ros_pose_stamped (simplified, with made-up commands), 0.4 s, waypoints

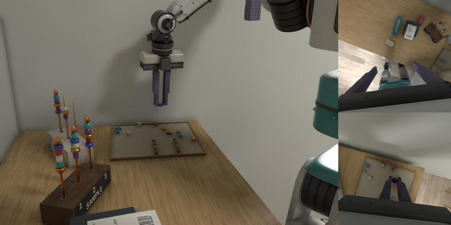R 102 -641 104, -6 -13 -99, -92 40 0, 19. L 369 -51 404, 0 0 -100, 0 -100 0, 128. Base. Camera 770 158 416, -63 -71 -32, -75 66 0
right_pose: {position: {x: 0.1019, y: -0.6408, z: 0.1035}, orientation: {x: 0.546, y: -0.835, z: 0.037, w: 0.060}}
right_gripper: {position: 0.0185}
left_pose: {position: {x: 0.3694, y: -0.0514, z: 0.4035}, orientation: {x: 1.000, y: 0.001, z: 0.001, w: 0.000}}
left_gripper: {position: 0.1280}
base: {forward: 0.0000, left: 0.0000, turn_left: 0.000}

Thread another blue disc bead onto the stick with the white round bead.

right_pose: {position: {x: 0.1866, y: -0.6531, z: 0.1507}, orientation: {x: 0.617, y: -0.784, z: 0.044, w: 0.052}}
right_gripper: {position: 0.0143}
left_pose: {position: {x: 0.3695, y: -0.0501, z: 0.4036}, orientation: {x: 1.000, y: 0.001, z: 0.000, w: 0.000}}
